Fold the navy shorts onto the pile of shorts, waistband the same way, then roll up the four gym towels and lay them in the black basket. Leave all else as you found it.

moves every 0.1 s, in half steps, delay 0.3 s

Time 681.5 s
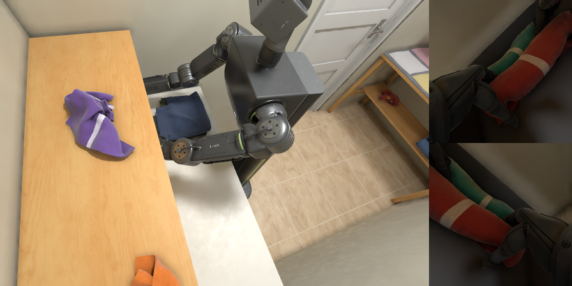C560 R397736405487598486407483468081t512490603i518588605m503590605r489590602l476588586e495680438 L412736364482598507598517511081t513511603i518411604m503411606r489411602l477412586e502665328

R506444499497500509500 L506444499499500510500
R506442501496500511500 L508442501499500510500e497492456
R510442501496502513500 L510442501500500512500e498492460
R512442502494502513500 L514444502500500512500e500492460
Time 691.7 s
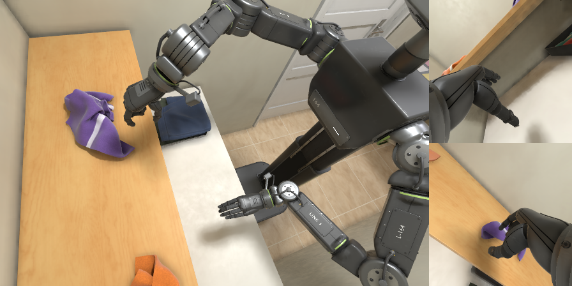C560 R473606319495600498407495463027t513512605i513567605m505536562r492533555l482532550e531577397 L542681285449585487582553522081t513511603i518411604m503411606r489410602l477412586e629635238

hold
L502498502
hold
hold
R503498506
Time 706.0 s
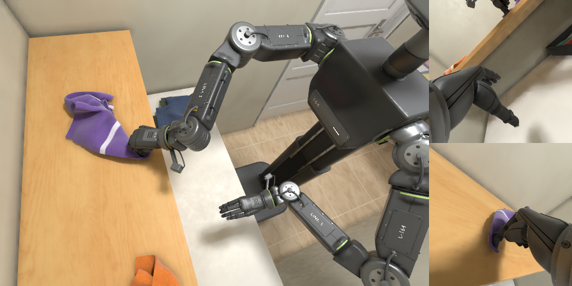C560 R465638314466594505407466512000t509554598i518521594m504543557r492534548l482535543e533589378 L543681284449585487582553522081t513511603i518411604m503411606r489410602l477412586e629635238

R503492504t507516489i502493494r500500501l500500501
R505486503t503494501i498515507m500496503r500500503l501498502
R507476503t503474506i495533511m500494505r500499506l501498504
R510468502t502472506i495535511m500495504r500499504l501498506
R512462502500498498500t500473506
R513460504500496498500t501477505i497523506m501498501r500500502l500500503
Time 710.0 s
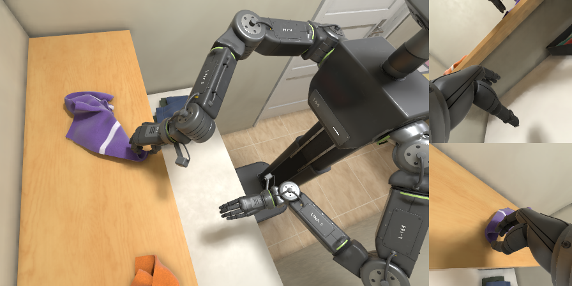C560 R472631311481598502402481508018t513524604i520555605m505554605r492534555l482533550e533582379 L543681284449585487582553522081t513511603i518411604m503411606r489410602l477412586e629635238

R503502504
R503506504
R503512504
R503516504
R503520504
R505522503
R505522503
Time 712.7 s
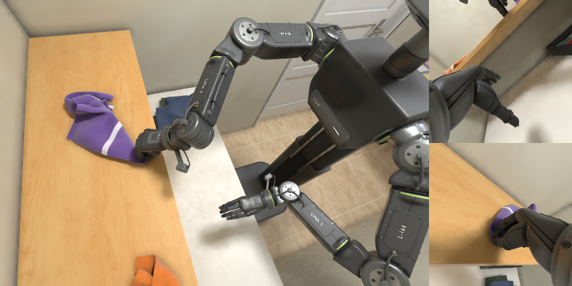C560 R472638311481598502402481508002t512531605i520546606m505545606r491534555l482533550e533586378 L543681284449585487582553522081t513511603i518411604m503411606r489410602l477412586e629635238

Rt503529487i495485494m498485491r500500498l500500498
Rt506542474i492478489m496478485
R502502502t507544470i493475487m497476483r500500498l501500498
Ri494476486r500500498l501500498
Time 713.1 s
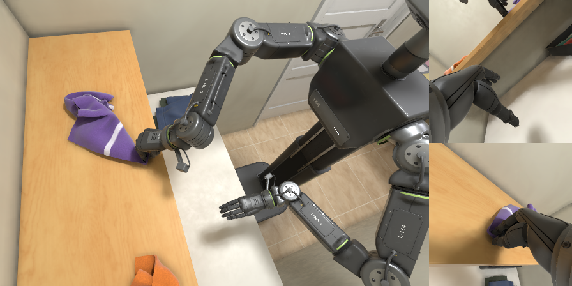C560 R472638311481598502402480509000t512531606i521544606m506544607r491534555l482533550e533586378 L543681284449585487582553522081t513511603i518411604m503411606r489410602l477412586e629635238

Ri493477487r500500498
Rr500500498l500500498
Rr500500498l500500498
R503496504r500500498
R503486504498498502500r500500498l500501498
R503472506499494504500r500501498
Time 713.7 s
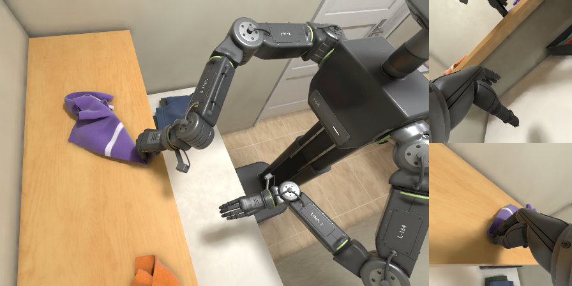C560 R472638311481598502402480509000t512532605i521543606m506543607r491534551l482533546e533586378 L543681284449585487582553522081t513511603i518411604m503411606r489410602l477412586e629635238

R501456508499490506500r500501498
R502444512499488508500l500501499
R502438514499484510500r500501499e497466533
R500438516500482512500r500501499l500501499e497464535
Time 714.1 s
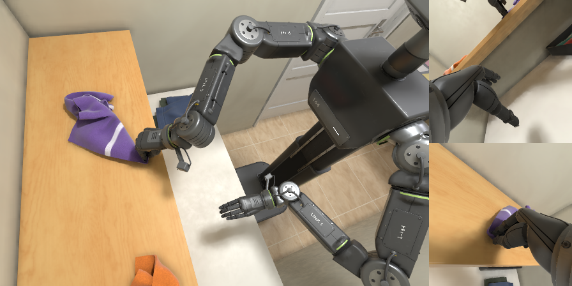C560 R472636311479598502402479507000t512532605i521543606m506543607r492534549l482534544e533585379 L542681284449585487582553522081t513511603i518411604m503411606r489410602l477412586e629635238

R499438518500480514500e498464541
R499442520500482512500r500501499e498470541
R499448520500482512500e498476539
R499456518499486510500e499482535
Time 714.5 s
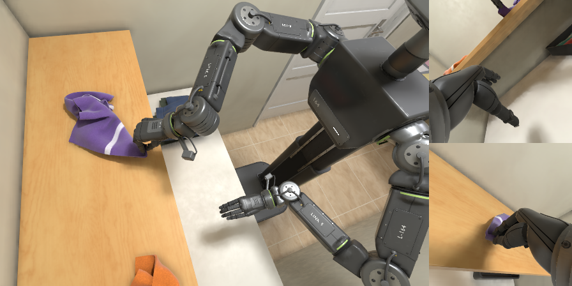C560 R472626312474596499404474499000t513532605i521543606m506543607r492535548l482535543e532580384 L543681284449585487582553522081t513511603i518411604m503411606r489410602l477412586e629635238

R498464514499488508500e500486526
R499476510
hold
R501494504
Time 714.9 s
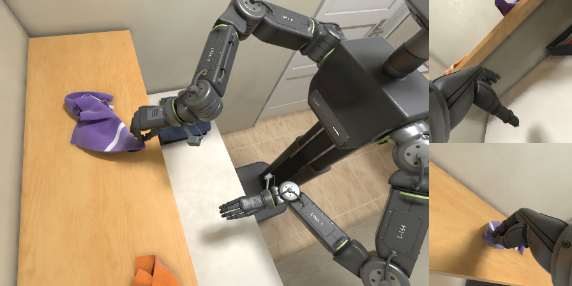C560 R471618315467594497406467490000t513532605i521543606m506543607r492536547l482535543e532575391 L542681284449585487582553522081t513511603i518411604m503411606r489410602l477412586e629635238

hold
hold
R503498504
hold
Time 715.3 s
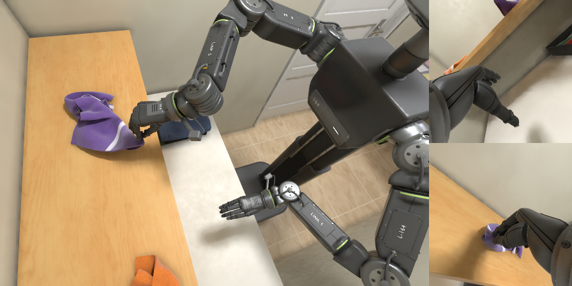C560 R470616316466594496407466487000t513532605i521543606m506543607r492536547l482535543e532574393 L542681284449585487582553522081t513511603i518411604m503411606r489410602l477412586e629635238

Le518520511
Le540542522
L503500504e558560536
Le564568547
L502498502e565570557
Le565570567
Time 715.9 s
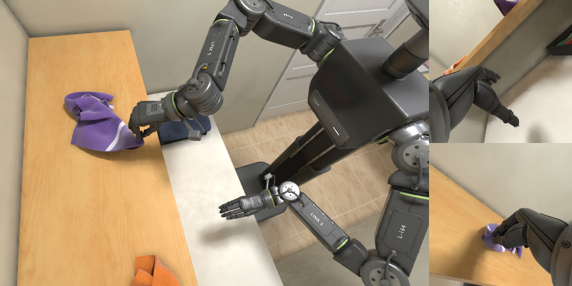C560 R470616316466594496407466488000t513532605i521543606m506543607r492536547l482535543e532574393 L542681284449585487582553522081t513511603i518411604m503411606r489410602l477412586e632637239

Le564570577
Le562570588
Le557568601
Le550562602
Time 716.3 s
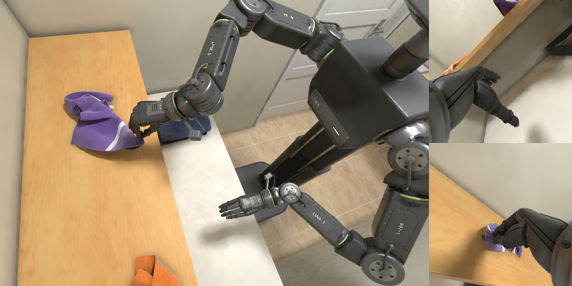C560 R470616316466594496407466488000t513532605i521543606m506543607r492536547l482535543e532574393 L542681285449585487582553522081t513511603i518411604m503411606r489410602l477412586e642648247

L504500497
Le517524546
hold
hold
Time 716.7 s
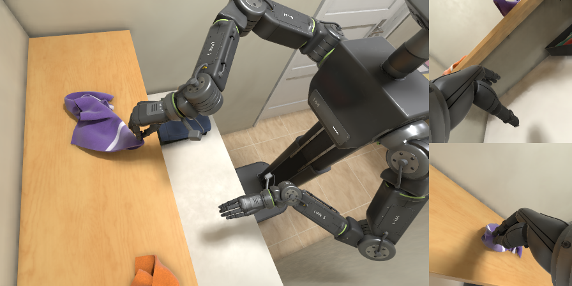C560 R470616316466594496407466488000t513532605i521543606m506543607r492536547l482535543e532574393 L542681285449585487582553522081t513511603i518411604m503411606r489410602l477412586e652658261

hold
hold
R501484506499496504500 L495490493504500499500
R500468512497492509500 L487480480512498498500
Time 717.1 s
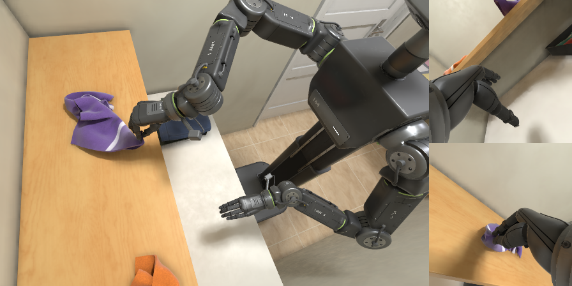C560 R470616316466594496407466488000t513532605i521543606m506543607r492536547l482535543e532574393 L542681284449585487582553522081t513511603i518411604m503411606r489410602l477412586e655661267

R499448518496488513500 L476466461522498497500
R497432523496486517500 L468458448529498494500
R498422525497484519500e507470545 L465454444533498493500
R500416526495484519500e509468547 L464456449535498493500
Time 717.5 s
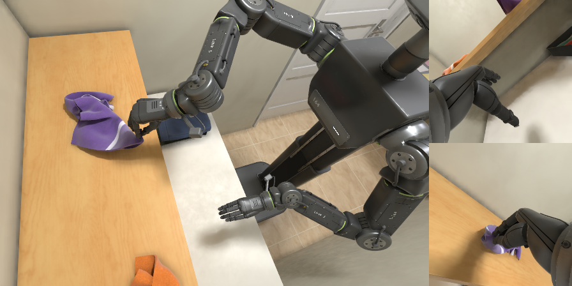C560 R470613316464593494408463486000t513532605i521543606m506543607r492536547l482535543e532574394 L541680282449586489582552524081t513511603i518411604m503411606r489410602l477412586e654661266

R502414526495484521500e511470549 L468462460536500495500
R504412528495484521500e511474549 L469466468536504495500
R506414527493486521500e511478547 L472470476536506495500
R510414529493488521500e513480547 L473474480536508497500
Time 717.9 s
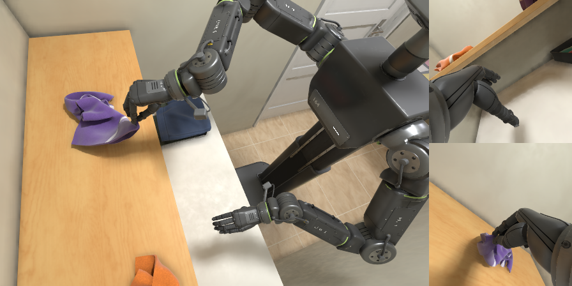C560 R469601320455589489414454479000t513532605i521543606m505543607r492536547l482535543e533569401 L535673274453588505584543534081t513511603i518411604m503411606r489410602l477412586e648656257

R514416528491490524500e513482547 L473478484536510497500
R519418530491490524500e515482546 L478482485536510497500
R520422527491490522500 L482484489534508497500
R522432525493492519500 L487488492530506498500
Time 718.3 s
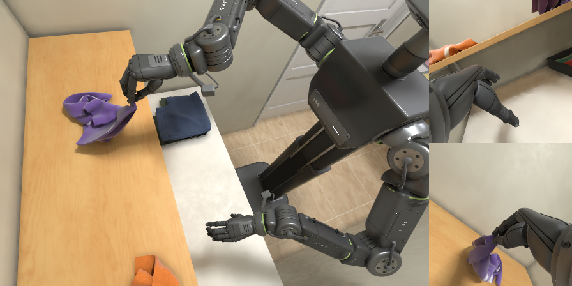C560 R470587324446582483422443474000t513532605i521543606m505543607r492536547l482535543e535565409 L530669271456587524586533539081t513511603i518411604m503411606r489410602l477412586e643651250

R519446521494494515500t507543471 L491490497522506499500
R517460516496496511500 L494494499516504500500
R510476511
L500498502506502499500
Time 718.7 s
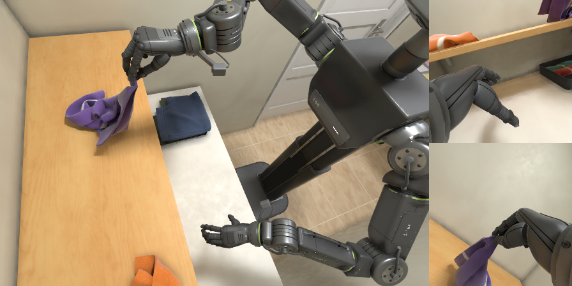C560 R472575327438575476430433473000t513532605i521543606m506543607r492536547l482535543e538562417 L527666270459581541589524540081t513511603i518411604m503411606r489410602l477412586e640646245

R503494504
L502498502
hold
hold
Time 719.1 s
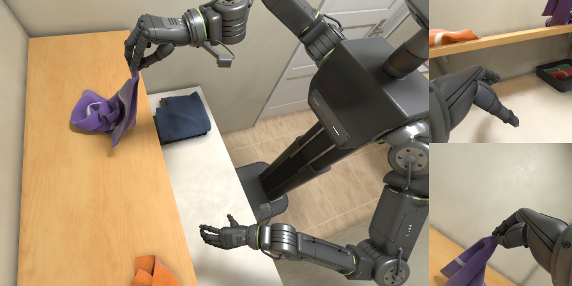C560 R473571329436572474433431473000t513533605i521543606m506543607r492536547l482535543e539562420 L526666270461579547589521539081t513511603i518411604m503411606r489410602l477412586e639644244

hold
B495499500
B482496500
B466493500
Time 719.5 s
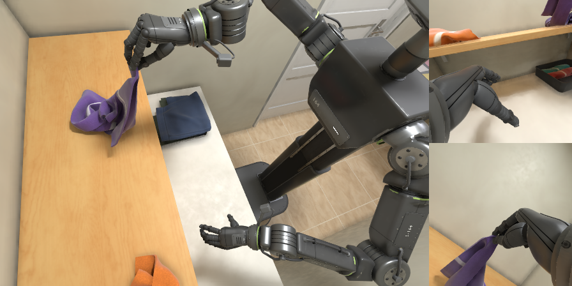C560 R473571329436572474433431473000t513533605i521543606m506543607r492536547l482535543e539562420 L526666270461579547590521539081t513511603i518411604m503411606r489410602l477412586e639644244

B453491501
B446489501
B445489501
B449490500
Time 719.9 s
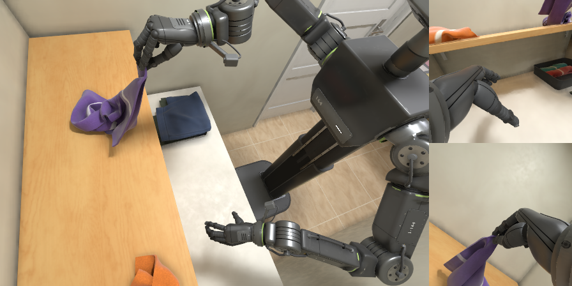C560 R479572332436573475433431473000t513533605i521543606m506543607r492536547l482535543e545561424 L533667274461579547590520539081t513511603i518411604m503411606r489410602l477412586e645644247

B460492500
B474495500
hold
hold
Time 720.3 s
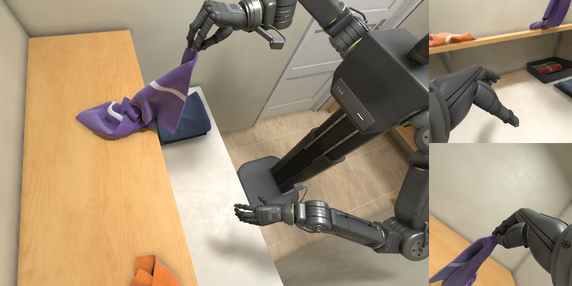C560 R503570346435572474433430473000t513533605i521543606m506543607r492536547l482535543e564562435 L555665287460579547589522539081t513511603i518411604m503411606r489410602l477412586e664644259

hold
hold
hold
hold
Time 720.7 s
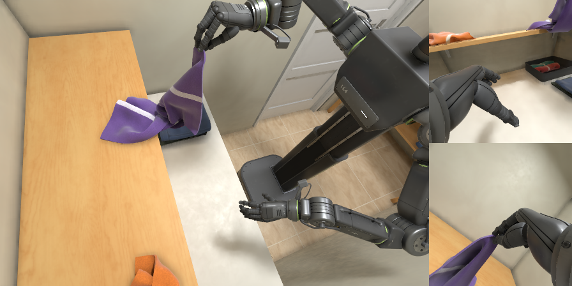C560 R504571347436572474433431473000t513533605i521543606m506543607r492536547l482535543e569562438 L557666288461579547589521540081t513511603i518411604m503411606r489410602l477412586e669644262

hold
hold
hold
hold
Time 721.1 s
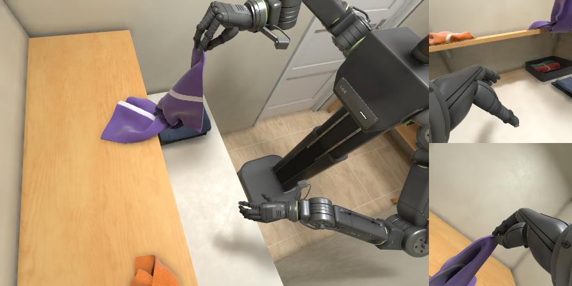C560 R505571347436572474433431473000t513533605i521543606m506543607r492536547l482535543e570562438 L558666288461579547589521539081t513511603i518411604m503411606r489410602l477412586e670644262

hold
hold
hold
hold
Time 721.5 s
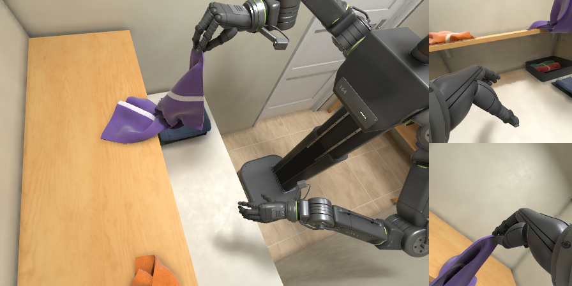C560 R504571347436572474433431473000t513533605i521543606m506543607r492536547l482535543e569562438 L557666288461579547589521539081t513511603i518411604m503411606r489410602l477412586e670644262

hold
hold
hold
hold
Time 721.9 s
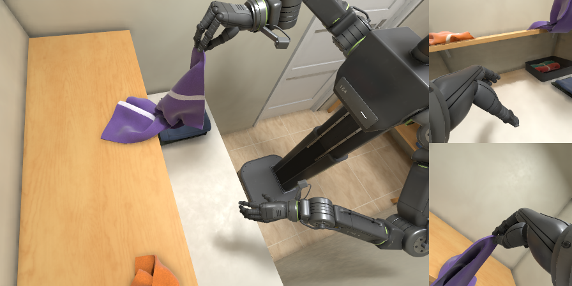C560 R504571347436572474433431473000t513533605i521543606m506543607r492536547l482535543e570562438 L558666288461579547589521539081t513511603i518411604m503411606r489410602l477412586e670644262

hold
hold
hold
R512500502
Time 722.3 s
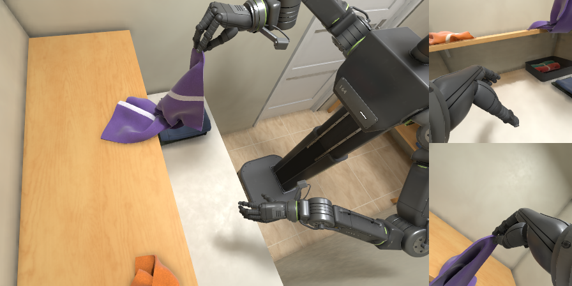C560 R504571347436572474433431473000t513533605i521543606m506543607r492536547l482535543e569562438 L557666288461579547589521539081t513511603i518411604m503411606r489410602l477412586e670644262

R525500502
R541500504
R553502504500498500500
R561504503
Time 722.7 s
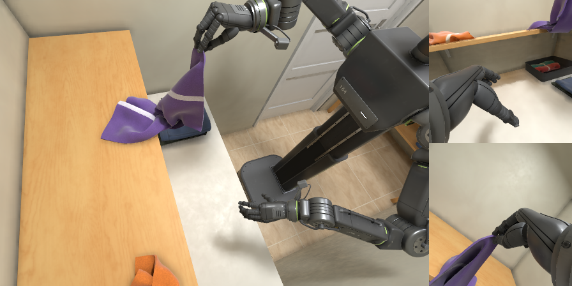C560 R505571347436572474433431473000t513533605i521543606m506543607r492536547l482535543e570562438 L557666288461579547589521539081t513511603i518411604m503411606r489410602l477412586e670644262

R563508503500498500500
R561512499e505494507
R560516495500498500500e504492501
R557520491
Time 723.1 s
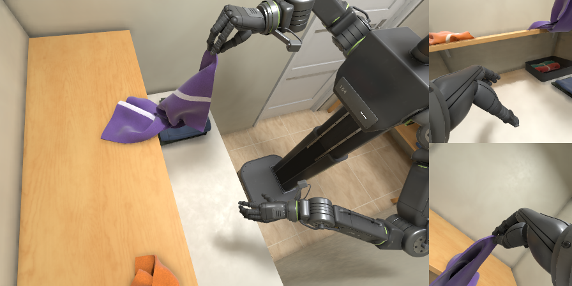C560 R513572347436572474433431473000t513533605i521543606m506543607r492536547l482535543e570561440 L558666288461579547589521539081t513511603i518411604m503411606r489410602l477412586e670644262

R557524487500498500500
R552530484500498498500
R546536483502496498500
R540542482
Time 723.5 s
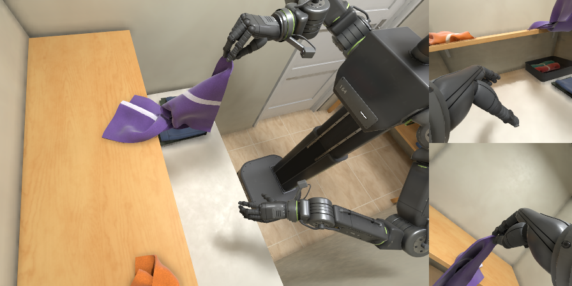C560 R522574346436572473434430472000t513533605i521543606m506543607r492536547l482535543e571560441 L557666288461579547589521539081t513511603i518411604m503411606r489410602l477412586e670644262

R534546483
R528548484502498498500e491508477
R520552483
R512554484501498496500
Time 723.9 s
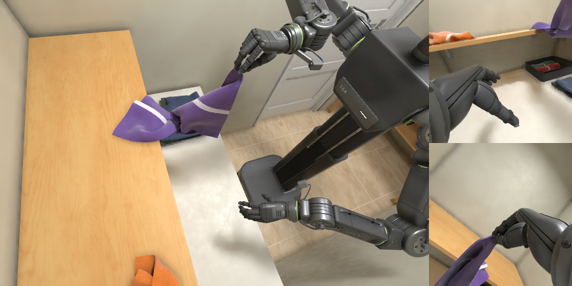C560 R529580343437572472434431471000t513532605i521543606m506543607r492536547l482535543e570561439 L558666288461579547589521539081t513511603i518411604m503411606r489410602l477412586e670644262

R506556483
R502558484501498496500
R498556484501496496500
R496556486e487526482
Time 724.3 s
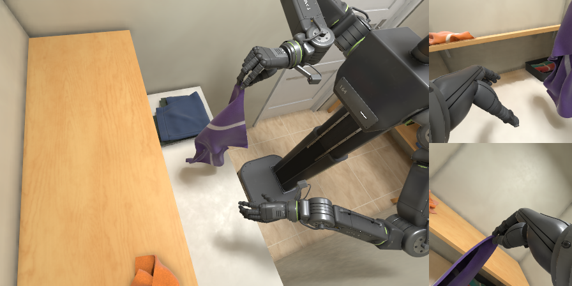C560 R532589340438574473433432470000t513532605i521543606m506543607r492536547l482535543e568563435 L558666288461579547589521539081t513511603i518411604m503411606r489410602l477412586e670644262

R492556489e487528484
R490556489502498498500e489526479
R490556489e489528479
R488552490502500498500e489526481
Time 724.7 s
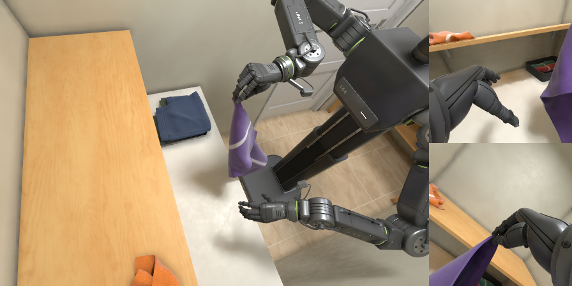C560 R531598337440575472432434468000t513532605i521543606m506543607r492536547l482535543e566568432 L557666288461579547589521540081t513511603i518411604m503411606r489410602l477412586e670644262

R489546492e490526485
R491536495e492522487
R493526497e495516491
R498516500
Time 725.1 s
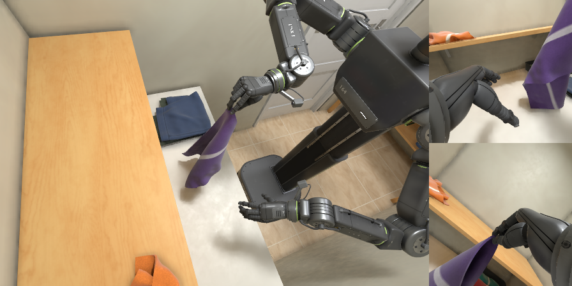C560 R529608335441576473431435468000t513532605i521543606m506543607r492536547l482535543e564572429 L557666288461579547589521540081t513511603i518411604m503411606r489410602l477412586e670644262

hold
R502502502
hold
hold
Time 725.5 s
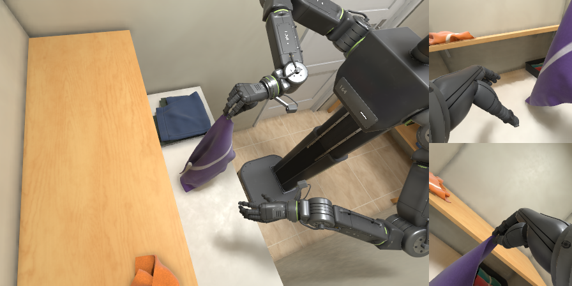C560 R527612334441576473431435468000t513532605i521543606m506543607r492536547l482535543e563575427 L557666288461579547589521540081t513511603i518411604m503411606r489410602l477412586e670644262

hold
hold
hold
Lr500504501
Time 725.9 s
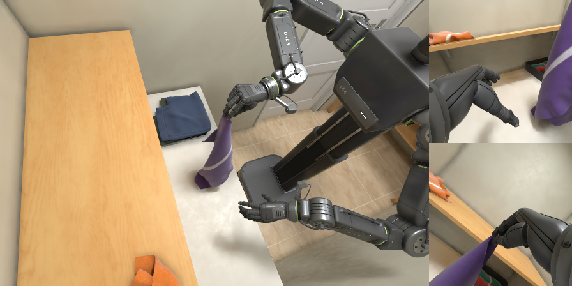C560 R527612334441576473431435468000t513532605i521543606m506543607r492536547l482535543e563575427 L558666288461579547589521539081t513511603i518411604m503411606r489410602l477412586e670644262

Li501500500m501499500r500523499l501512505
Li502500500r501550481l504539502
Lm502500500r502549459l506553481
Lr502529456l504540460
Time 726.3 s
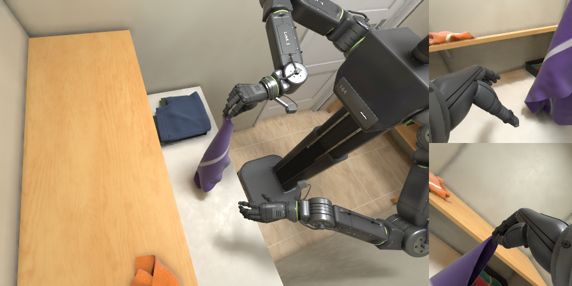C560 R527612334441576473431435468000t513532605i521543606m506543607r492536547l482535543e563575427 L557666288461579547589521539081t513511603i518411604m504411606r490413603l477413586e670644262

Ll502515463
Ll500501483
Ll500499495
Ll500499498
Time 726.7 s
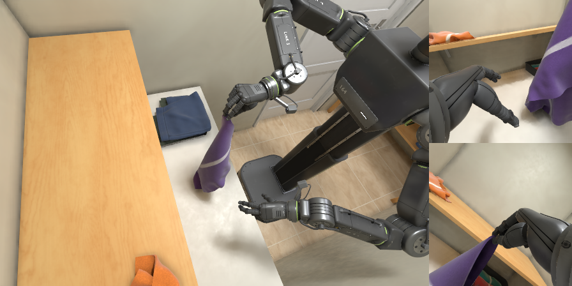C560 R527612334441576473431435468000t513532605i521543606m506543607r492536547l482535543e563575427 L557666288461579547589521540081t513511603i520411604m505410606r491466561l482469561e670644262

Ll500499498
hold
hold
hold
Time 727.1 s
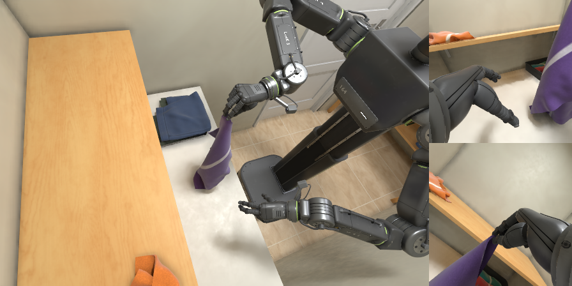C560 R527612334441576473431435468000t513532605i521543606m506543607r492536547l482535543e563575427 L557666288461579547589521539081t513511603i520411604m506411606r491466556l482467551e670644262

hold
hold
hold
hold
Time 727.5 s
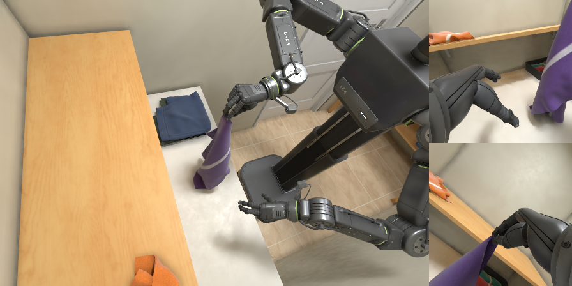C560 R527612334441576473431435468000t513532605i521543606m506543607r492536547l482535543e563575427 L557666288461579547589521539081t513511603i520411604m506411606r491466556l482467551e670644262

hold
hold
hold
hold
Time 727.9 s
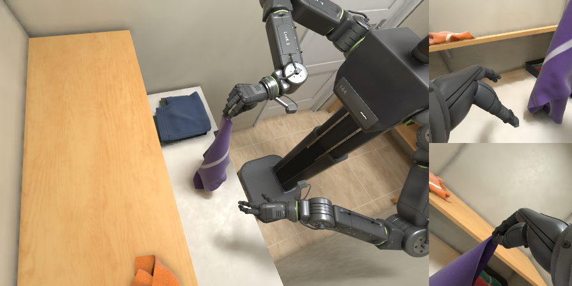C560 R527612334441576473431435468000t513532605i521543606m506543607r492536547l482535543e563575427 L557666288461579547589521539081t513511603i520411604m506411606r491466556l482467551e670644262

hold
hold
hold
hold
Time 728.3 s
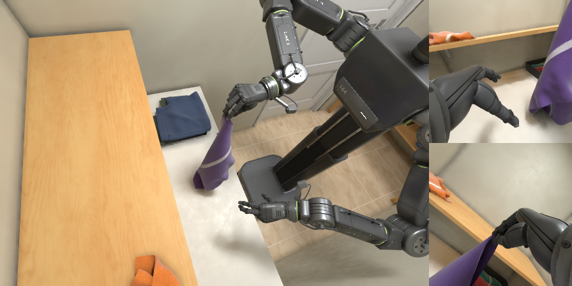C560 R527612334441576473431435468000t513532605i521543606m506543607r492536547l482535543e563575427 L557666288461579547589521539081t513511603i520411604m506411606r491466556l482467551e670644262

hold
hold
hold
hold
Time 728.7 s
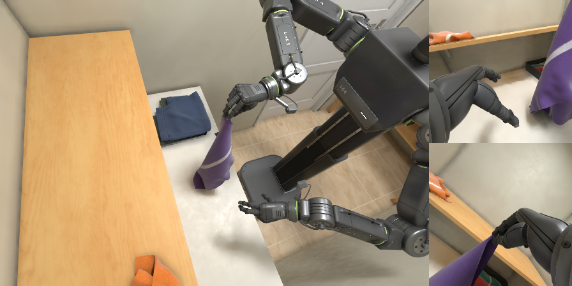C560 R527612334441576473431435468000t513532605i521543606m506543607r492536547l482535543e563575427 L557666288461579547589521539081t513511603i520411604m506411606r491466556l482467551e670644262

hold
hold
hold
hold
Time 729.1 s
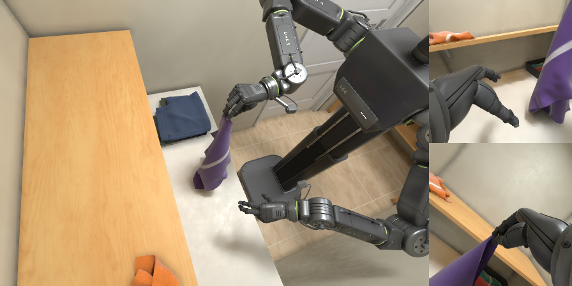C560 R527612334441576473431435468000t513532605i521543606m506543607r492536547l482535543e563575427 L557666288461579547589521539081t513511603i520411604m506411606r491466556l482467551e670644262

hold
hold
hold
hold
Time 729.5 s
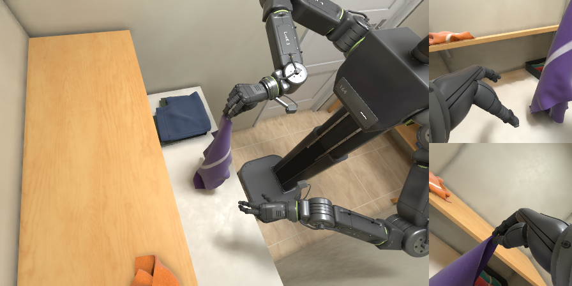C560 R527612334441576473431435468000t513532605i521543606m506543607r492536547l482535543e563575427 L557666288461579547589521539081t513511603i520411604m506411606r491466556l482467551e670644262

hold
hold
hold
hold
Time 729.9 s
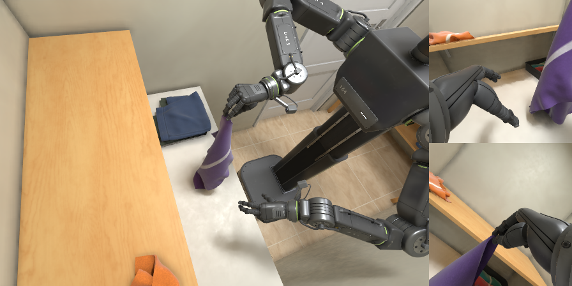C560 R527612334441576473431435468000t513532605i521543606m506543607r492536547l482535543e563575427 L557666288461579547589521539081t513511603i520411604m506411606r491466556l482467551e670644262

R503496504 L502496502
R503492504 L502492502
R503490504e500492500 L502490502e496492501
R502492502
